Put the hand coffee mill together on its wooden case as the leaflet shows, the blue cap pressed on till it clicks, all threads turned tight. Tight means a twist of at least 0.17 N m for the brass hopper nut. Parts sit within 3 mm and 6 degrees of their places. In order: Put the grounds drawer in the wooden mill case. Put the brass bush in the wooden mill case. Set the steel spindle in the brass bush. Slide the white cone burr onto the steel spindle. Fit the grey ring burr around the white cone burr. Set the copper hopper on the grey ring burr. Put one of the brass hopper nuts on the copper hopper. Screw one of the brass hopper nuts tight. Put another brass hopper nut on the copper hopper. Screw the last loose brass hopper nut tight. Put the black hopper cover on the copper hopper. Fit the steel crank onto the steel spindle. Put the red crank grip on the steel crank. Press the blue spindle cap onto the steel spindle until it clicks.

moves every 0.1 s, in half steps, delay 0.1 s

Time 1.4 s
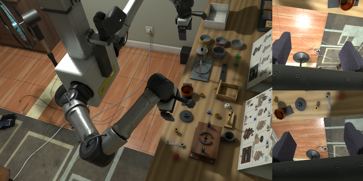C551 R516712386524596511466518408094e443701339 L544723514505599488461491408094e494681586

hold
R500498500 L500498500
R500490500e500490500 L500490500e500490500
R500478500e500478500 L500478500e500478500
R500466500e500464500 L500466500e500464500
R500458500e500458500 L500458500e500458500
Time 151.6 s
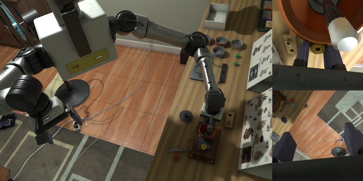C551 R429660338525596491413518454094e343648352 L561773402499600500410499544029e553715483

L500500500500502500471
hold
L500500500500500500500
hold
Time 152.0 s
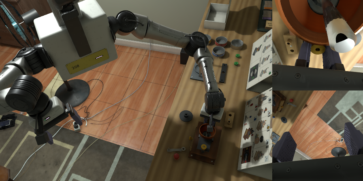C551 R429660338525596491413518454094e343648352 L561773402499600500411499545024e553715483

hold
hold
L500500500500526500500
L500500500500572500500
L500500500500606500500e507484497
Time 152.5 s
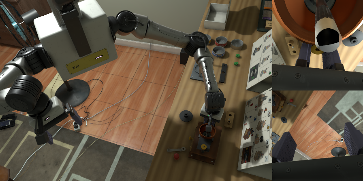C551 R429660338525596491413518454094e343648352 L561773402499600500423499564024e553714483

L500500500500618500500
L500500500500620500500
L500500500500620498500
L500500500500620498500
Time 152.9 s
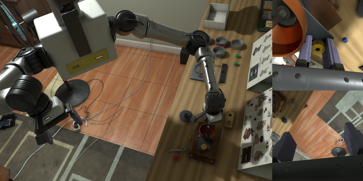C551 R429660338525596491413518454094e343648352 L561773402500600500497500600024e554712482

L500500500500622500500e505484497
L500500500500622500500
L500500502500620500500
L500500502500620500500
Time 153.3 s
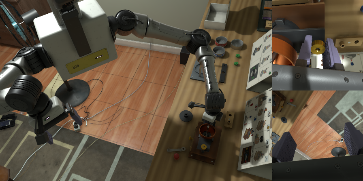C551 R429660338525596491413518454094e343648352 L561773402500600500575500567024e555709481

L500500502500620500500
L500500502500620498500
L500500502500620498500e506484501
L500500502500620498500
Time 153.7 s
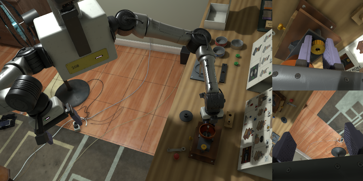C551 R429660338525596491413518454094e343648352 L561773401500600500599500488024e555707481

L500500502500622498500
L502500502500622498500
L502500502500620498500
L502500502500620498500
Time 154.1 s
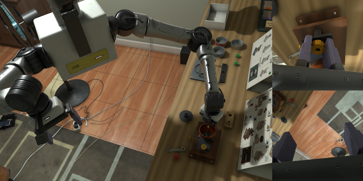C551 R429660338525596491413518454094e343648352 L560773402500600500554500416024e556706481

L502500502500620498500
L502500502500620498500e504486501
L502500502498622500500
L502500502500622500500
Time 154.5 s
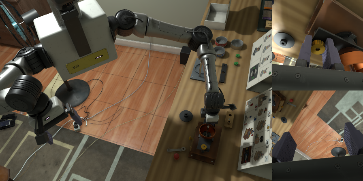C551 R429660338525596491413518454094e343648352 L560773402500600500471499404024e557703481

L504500501500620500500
L502500500500620498500
L502500500498620498500
L502500500500594500510
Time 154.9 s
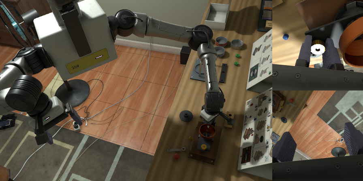C551 R429660338525596491413518454094e343648352 L561773402500600500409500459024e557703481

L502500500500550500505
hold
hold
hold
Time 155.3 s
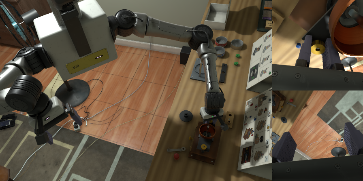C551 R429660338525596491413518454094e343648352 L561773402500600500402500480029e557702480

hold
L498500500498474502500e502494500
L498500498495428503500
L500500498495394505500
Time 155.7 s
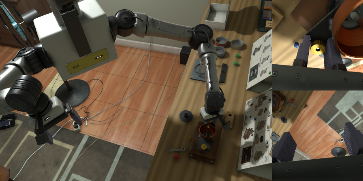C551 R429660338525596491413518454094e343648352 L561773402499600498409498459029e557702481

L498500500495382505500
L498500500497378506500
L500498500499378506500
L502500498501378506500e500502500
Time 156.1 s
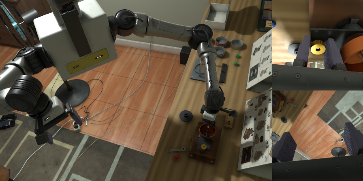C551 R429660338525596491413518454094e343648352 L560773402498600494472494404029e557704483

L500500498503380507500
L500500498503380507500
L500500500503380507500
L500500500501380506500
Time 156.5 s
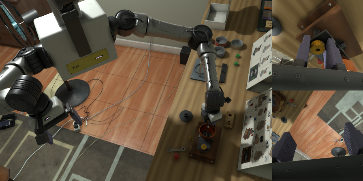C551 R429660338525596491413518454094e343648352 L561773402498600495554497416029e556705483

L500500500501378506500
L500500500503380507500
L502500498503380507500e498502500
L502500498503380507500
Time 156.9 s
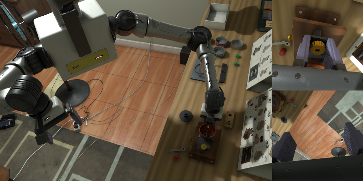C551 R429660338525596491413518454094e343648352 L561773402498600495599501486029e556707483

L502498500503378507500
L500500500503380507500
L500500500501380506500
L500500500501380506500
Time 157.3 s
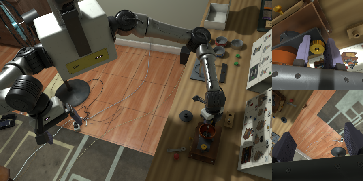C551 R429660338525596491413518454094e343648352 L561773401498600495567505574029e555709483

L500500502503380507500e500502502
L500500502503380507500
L502498500503380507500
L500500502503380505500
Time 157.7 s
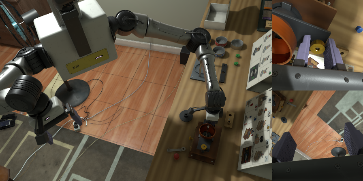C551 R429660338525596491413518454094e343648352 L561773402497600495498504600029e555710484

L498502502506378503500
L498500500506378503500
L500500500506378501500
L500500502506406499500e497504493
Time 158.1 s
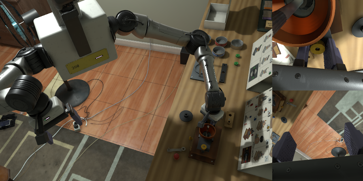C551 R429660338525596491413518454094e343648352 L561773402499600498422500563029e553713483

L500500502504452499500
hold
hold
L500500500500500500500
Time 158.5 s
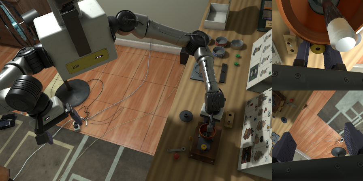C551 R429660338525596491413518454094e343648352 L561773402500600500411500545029e553713483

hold
hold
L500500500500500500471
hold
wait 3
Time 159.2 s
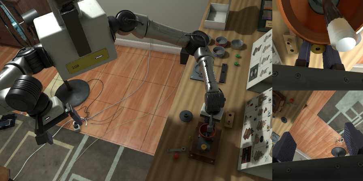C551 R429660338525596491413518454094e343648352 L561773402499600500411500545024e553713483

hold
L500500498500526500500
L500500498500572500500
L500500498500608500500
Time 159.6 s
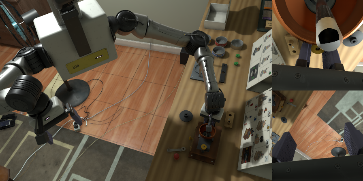C551 R429660338525596491413518454094e343648352 L561773402499600500423500564024e553712482

L500500498500618500500
L500500498500620500500
L500500500500620500500e507484497
L500500500500620498500
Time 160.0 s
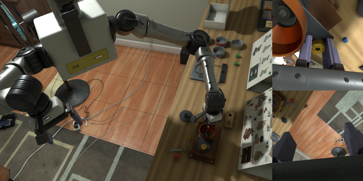C551 R429660338525596491413518454094e343648352 L561773402499600500498500600024e554710482

L500500500500620498500
L498500500500620500500
L498500500500622500500
L498500502500620500500
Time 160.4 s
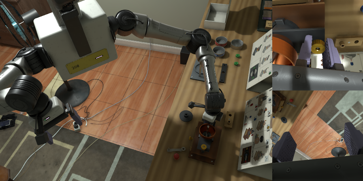C551 R429660338525596491413518454094e343648352 L561773402500600500574500567024e555709481

L500500502500622500500e505486497
L500500502500620498500
L500500502500620498500
L500500502502620498500
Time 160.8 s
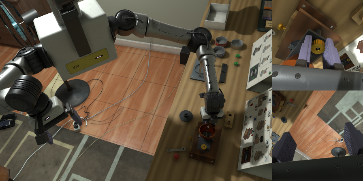C551 R429660338525596491413518454094e343648352 L561773401500600499599500487024e556706481

L500500502502622498500
L502500502500622498500
L502500502500620500500e504486499
L502500502500620498500
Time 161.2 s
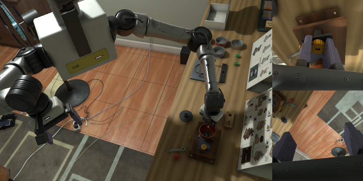C551 R429660338525596491413518454094e343648352 L560773402500600500554500416024e556705481

L502500502500620498500
L502500502500620498500
L502500502500622500500
L504500501500622500500
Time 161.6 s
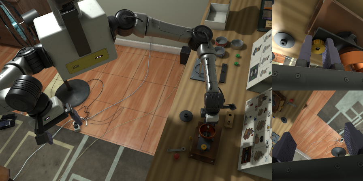C551 R429660338525596491413518454094e343648352 L560773402500600500472500404024e557703480

L504500501500622500500
L504500501498620500500e504486499
L502500500498620500500
L502500500500594500510
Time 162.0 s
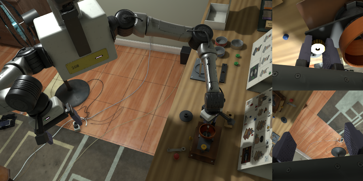C551 R429660338525596491413518454094e343648352 L561773402499600499409499459024e557701480

L502500498500550498505
hold
hold
hold
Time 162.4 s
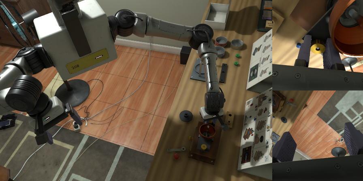C551 R429660338525596491413518454094e343648352 L561773402500600500402500480029e557701480

hold
L498500500498474502500
L498500500495428505500
L500500500493394505500
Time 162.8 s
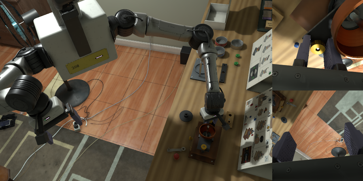C551 R429660338525596491413518454094e343648352 L561773402499600498409498459029e557702481

L500500500495382505500
L498500500497380506500
L498500498499380506500e500502502
L500500498501380506500
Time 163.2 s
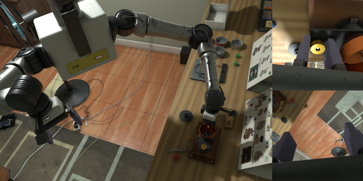C551 R429660338525596491413518454094e343648352 L560773402499600494471494404029e557703483

L502498498503380507500
L500500500503380507500
L500500500503380507500
L500500498501380506500e498506498
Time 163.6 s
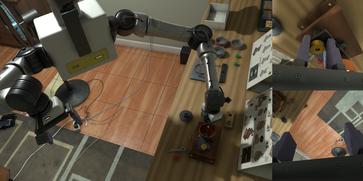C551 R429660338525596491413518454094e343648352 L561773402499600495554496416029e556705483

L500500498501380506500
L500500498501380506500
L500500500503382507500
L500500500503380507500e498504498
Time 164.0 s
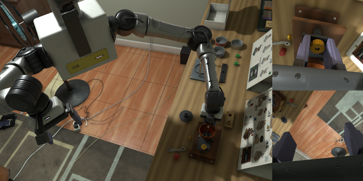C551 R429660338525596491413518454094e343648352 L561773401499600495599501485029e556706483

L502500500505380505500
L502500500506380503500
L500500502508380499500
L500500500506406499500
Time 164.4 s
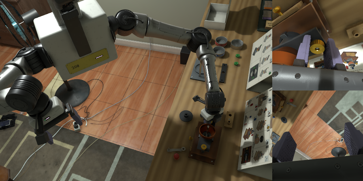C551 R429660339525596492413518454094e343648352 L561773402500600499576501566029e555708482

L500500498504452499500
L502500500502486500500
hold
L500500500
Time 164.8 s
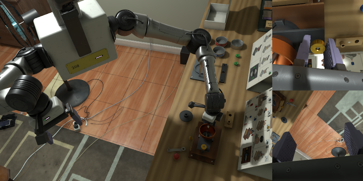C551 R429660338525596491413518454094e343648352 L561773402500600501559499581029e555709481

L500500500500502500471
hold
L500500500
hold
hold
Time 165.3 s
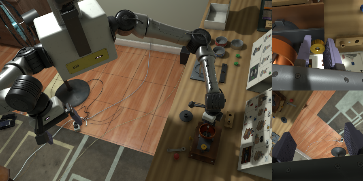C551 R429660338525596491413518454094e343648352 L561773402500600501560500580025e555709481

hold
L500500500500526500500
L500500500500570500500e504488499
L500500500500606500500
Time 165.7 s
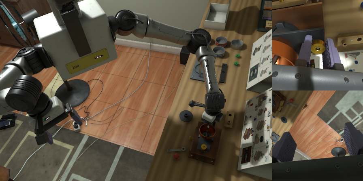C551 R429660338525596491413518454094e343648352 L561773402500600501576500565024e555708481

L500500500500618500500
L500500500500620500500
L500500500498622500500
L500500500498620500500
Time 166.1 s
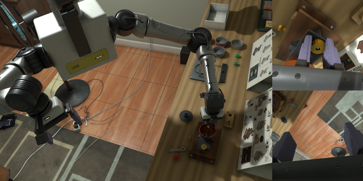C551 R429660338525596491413518454094e343648352 L561773401500600500599500485024e556706481

L500500500500620500500e504486499
L500500500500622498500
L500500500500622498500
L502500500500622498500
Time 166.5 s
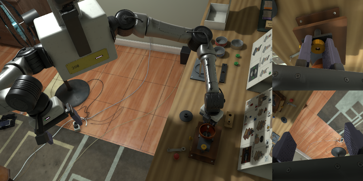C551 R429660338525596491413518454094e343648352 L560773402500600500553500415024e556704480

L502500500500622500500
L502500500498620500500
L500500500498620500500e504486503
L500500500498622498500
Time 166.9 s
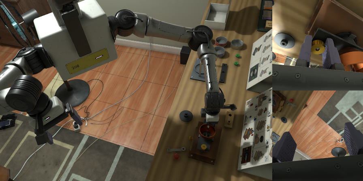C551 R429660338525596491413518454094e343648352 L561773402500600499471499404024e557703480

L500500500500622500500
L498500500500596500500
L500500500500552500500
hold
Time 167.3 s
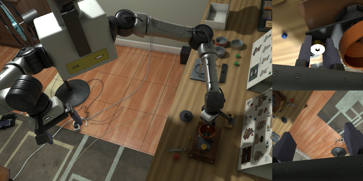C551 R429660338525596491413518454094e343648352 L561773402500600500419500441024e557702480

L500500500
hold
L500500500500500500510
L500500500500500500506
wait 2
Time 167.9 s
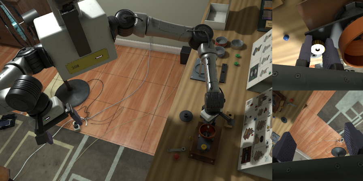C551 R429660338525596491413518454094e343648352 L561773402500600500419500442024e557702480

hold
hold
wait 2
L500500500500500500471
hold
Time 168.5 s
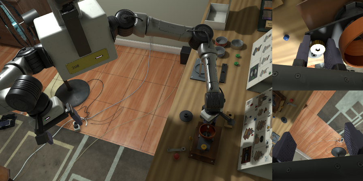C551 R429660338525596491413518454094e343648352 L561773402500600500419500442025e557702480

L500500500
hold
L500500500500512500500
L500500500500530500500
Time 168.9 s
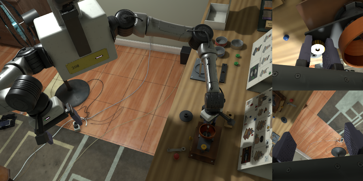C551 R429660338525596491413518454094e343648352 L561773402500600500417500444024e557702480

L500500500500534500500
L500500500500520500500
hold
hold
